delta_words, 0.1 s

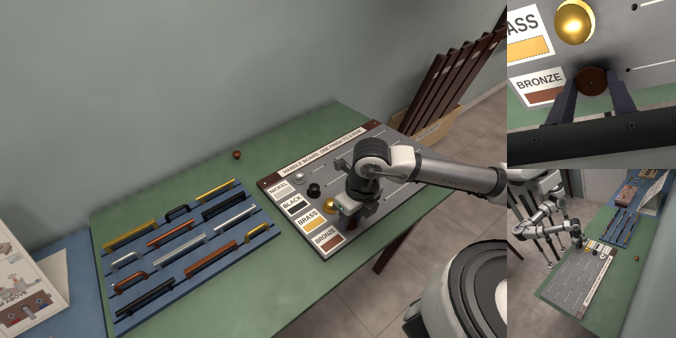R 206 571 350, 1 100 -1, 85 0 53, 40. Base. Camera 613, -6 71 70, 100 8 0

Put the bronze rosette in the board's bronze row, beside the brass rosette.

R down 5 close 10 B500500500
